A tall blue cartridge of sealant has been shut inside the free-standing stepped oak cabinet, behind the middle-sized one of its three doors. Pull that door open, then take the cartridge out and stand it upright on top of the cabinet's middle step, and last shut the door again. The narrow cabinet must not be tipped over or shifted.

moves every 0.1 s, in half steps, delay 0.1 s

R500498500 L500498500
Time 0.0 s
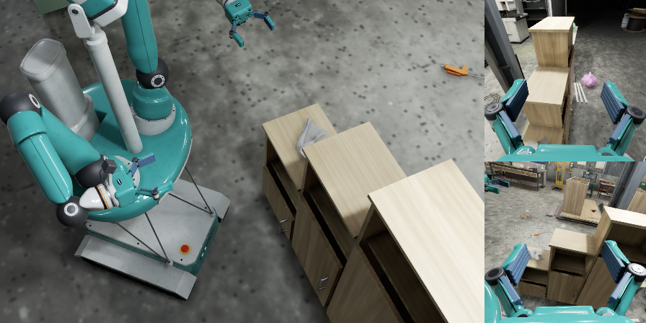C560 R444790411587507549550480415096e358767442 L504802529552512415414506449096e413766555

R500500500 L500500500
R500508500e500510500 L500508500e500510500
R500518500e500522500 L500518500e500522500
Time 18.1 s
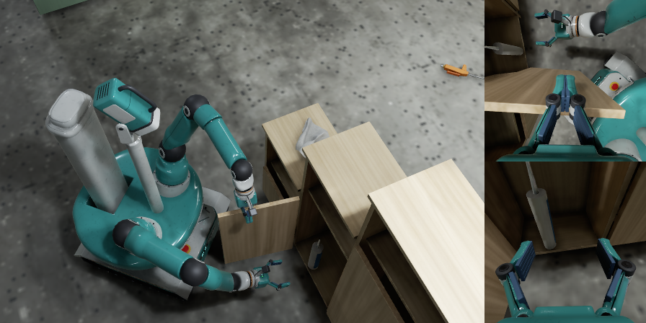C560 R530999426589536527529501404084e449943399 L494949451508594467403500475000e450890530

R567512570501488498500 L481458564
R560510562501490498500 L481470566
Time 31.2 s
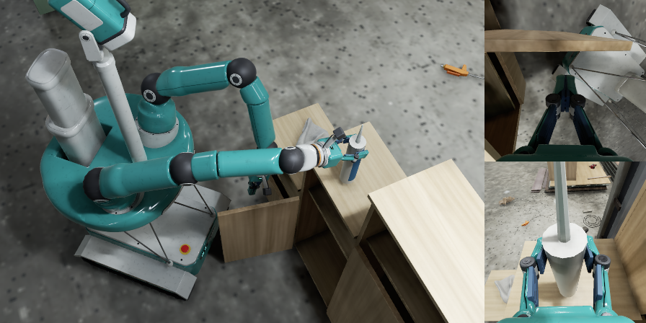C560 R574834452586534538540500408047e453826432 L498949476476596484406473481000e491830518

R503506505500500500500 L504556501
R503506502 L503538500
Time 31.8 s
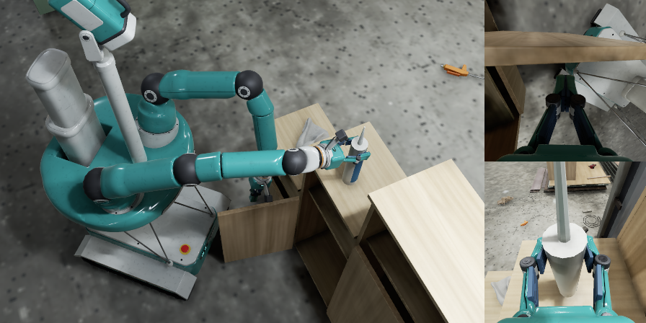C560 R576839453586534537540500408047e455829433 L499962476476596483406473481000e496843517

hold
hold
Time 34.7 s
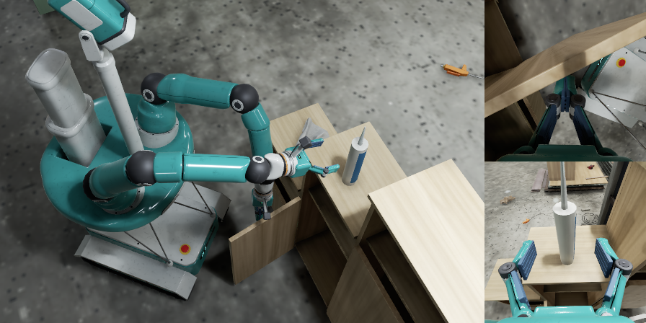C560 R550829442587534537539500408080e428803420 L504962455491597478401490495000e492845503

R492496497 L533496455503522474500
L538498458501520476500
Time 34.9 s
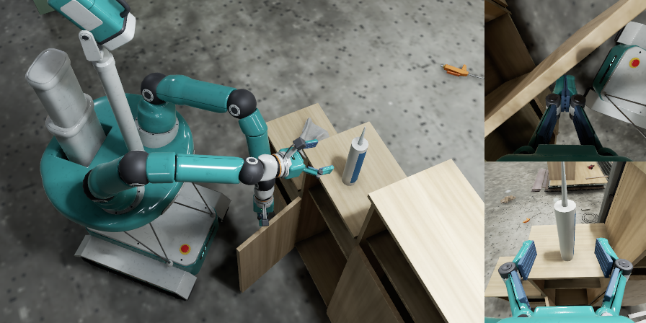C560 R547828441586534537539500408080e425801419 L507962450499598479400500504000e491845499

L541496461501518476500
R499496502 L543496465500514477500
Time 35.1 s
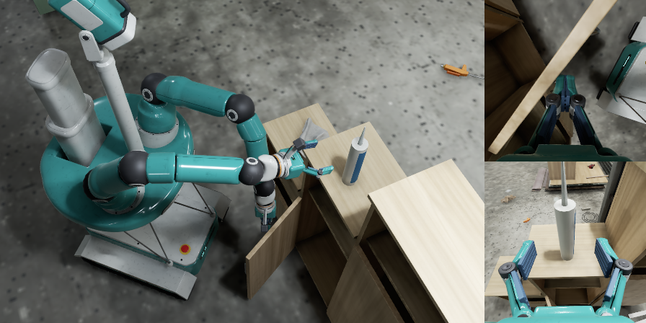C560 R547828441586534537540500408080e425801419 L512962445506598480401509512000e489847496

L549498467498510480500
L553498471498508483500
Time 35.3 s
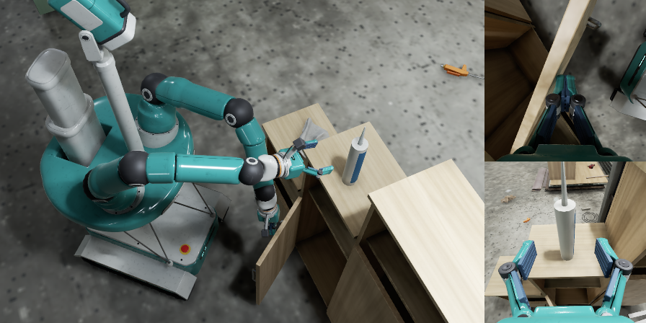C560 R547828441586534537540500408080e425801419 L516962441514597479403517517000e488849493

L557496473498506483500
L558496477499502482500
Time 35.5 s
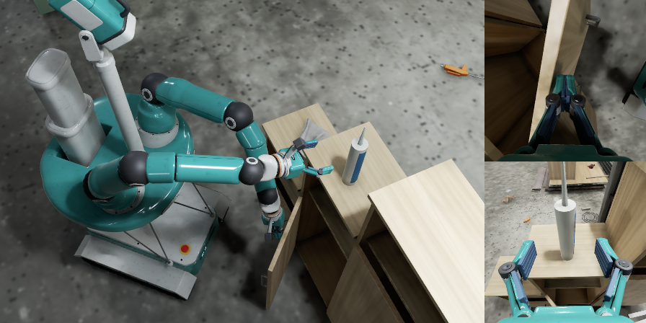C560 R547828441586534537540500408080e425801419 L522962438519596478405523520000e488852492

L559498483501500483500
L560498488502500484500
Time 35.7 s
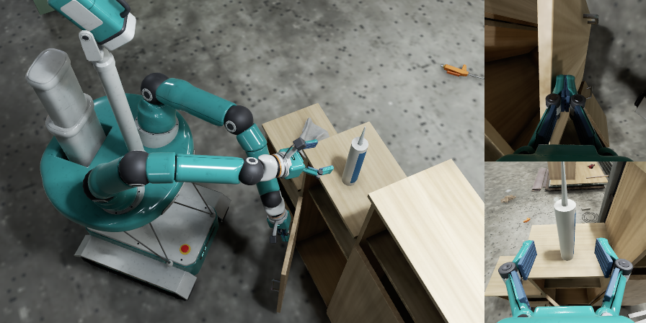C560 R547828441586534537540500408080e425801419 L529962435525594478407530521000e488855490

L559496493502498484500
L552496498502498484500
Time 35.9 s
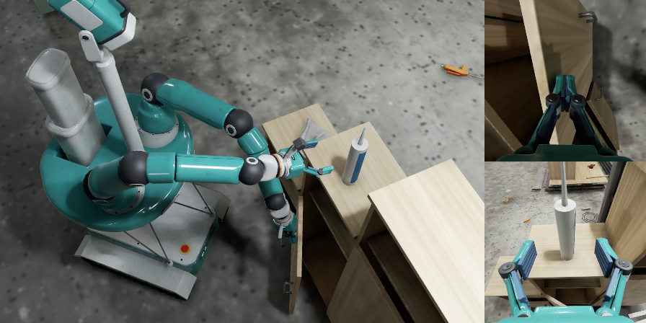C560 R547828441586534537540500408080e425801419 L535962434530593478409535522000e488858489

L546496500504498485500
L538498504504498488500
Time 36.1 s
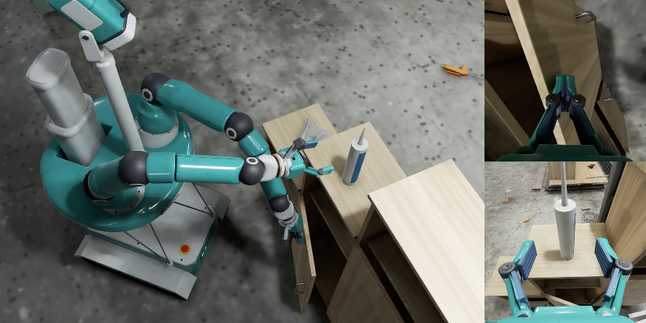C560 R547828441586534537540500408080e425801419 L541962433536591479411540522000e488861489

L532498505503498490500
L529496505503498492500
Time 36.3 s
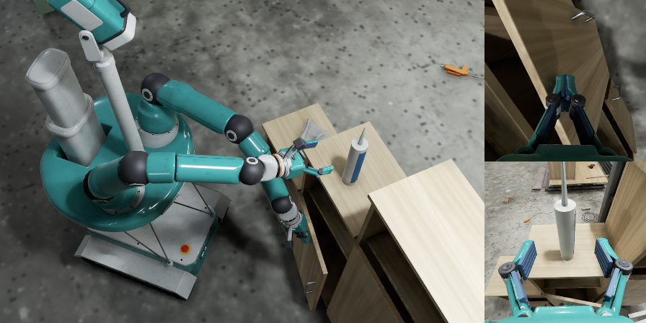C560 R547828441586534537540500408080e425801419 L546962433540590481413544522000e488864488

L525496504503498492500
L519498505502498494500
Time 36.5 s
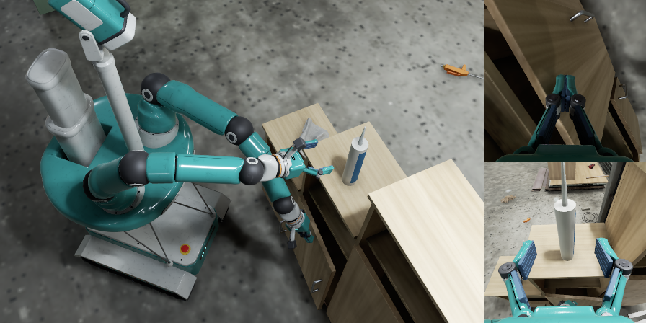C560 R547828441586534537540500408080e425801419 L549962434543589483414546521000e488866488

L516498505502500494500
L513496505
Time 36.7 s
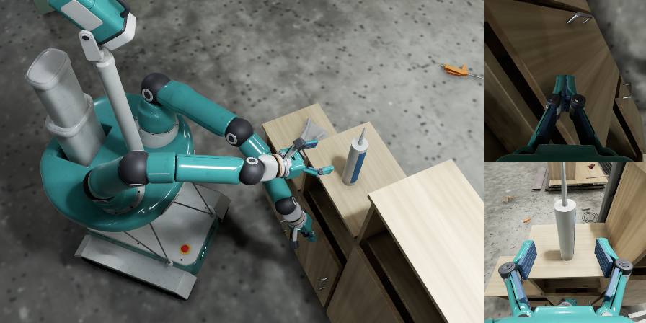C560 R547828441586534537540500408080e425801419 L551962435545588484415548521000e488868488

L508496503502500497500
L492492494503502500500
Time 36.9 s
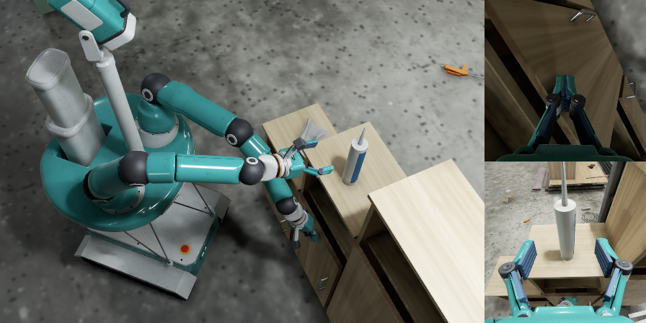C560 R547828441586534537540500408080e425801419 L553962435546587484416549522000e488869488

L474486482502506501540
L450478473503512502540
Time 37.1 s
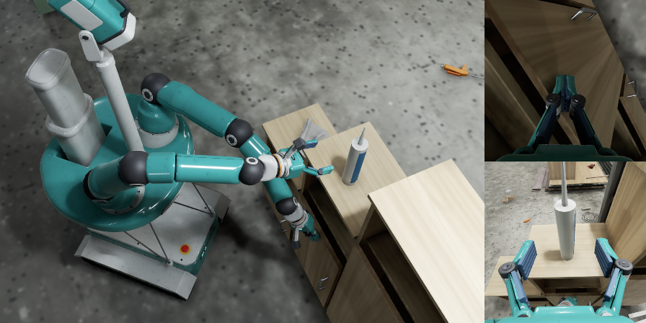C560 R547828441586534537540500408080e425801419 L553962435546587485416549523000e488868488

L435474470506516505540
L431470469505516506540
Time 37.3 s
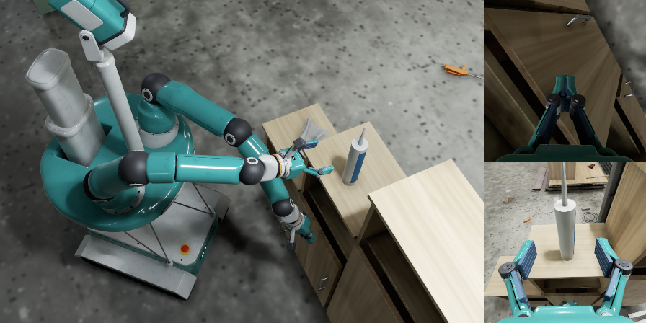C560 R547828441586534537540500408080e425801419 L547960432545588484416548527000e487864486

L428472472505516506540
L438476479506514505540
